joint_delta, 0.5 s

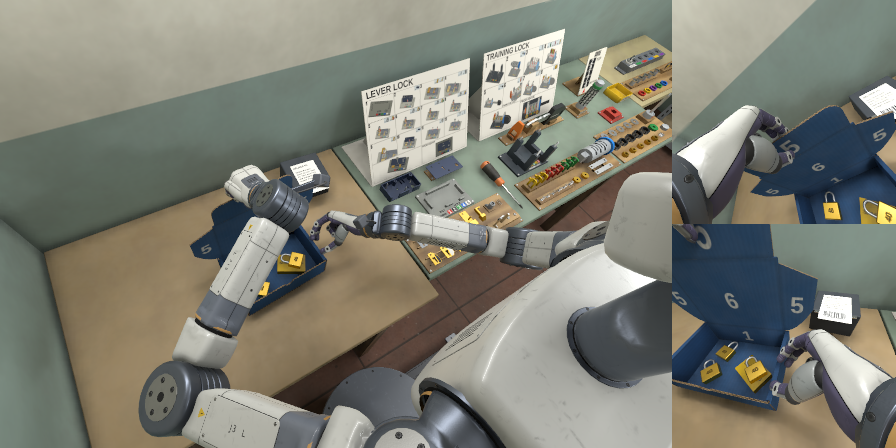R joints 16 29 -45 107 18 -49 74, 504 -27 82, 4 63 -78, 99 -13 -5, 30, tips 16 24 125, 24 70 125, 6 70 125, -10 40 66, -21 39 60. L joints 52 31 -56 109 19 -82 56, 611 98 254, 23 -1 -97, -97 4 -23, 8, tips 15 -36 125, 24 -60 125, 6 -58 125, -10 -40 66, -21 -39 60. Torso joints 794. Base. Camera 170 309 934, 35 -40 -84, -61 -78 12

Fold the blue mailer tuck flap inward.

R495494496487485507498501t484499497i500500500m500500501r500500500l500500500 L501499500495502502498492t500497499i500508500m500503499r500500500l500500500 B500500500
